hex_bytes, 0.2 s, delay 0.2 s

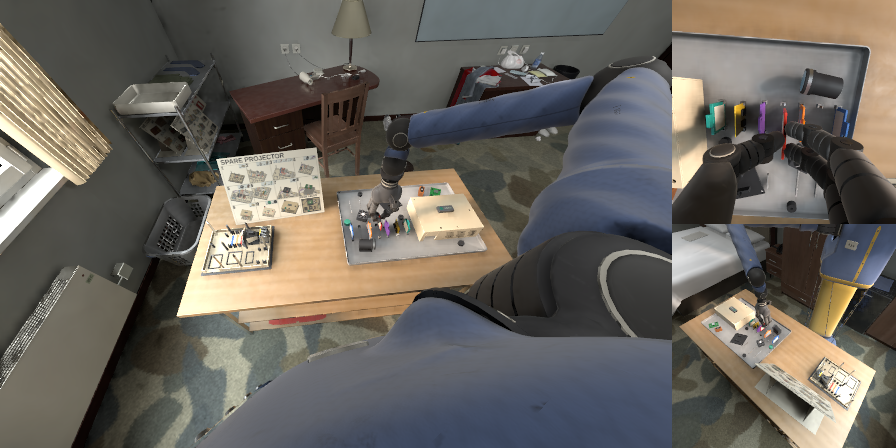R 183 721 586, 0 100 1, -99 0 -12, 0, tips 0 -11 176, 15 11 178, -15 11 177. Base. Head -26 53. Camera 1645, 0 80 60, 100 0 0

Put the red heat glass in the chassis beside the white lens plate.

7DDABC7A97F8807801FFF8008008008008008008008008007FF8007FE800800
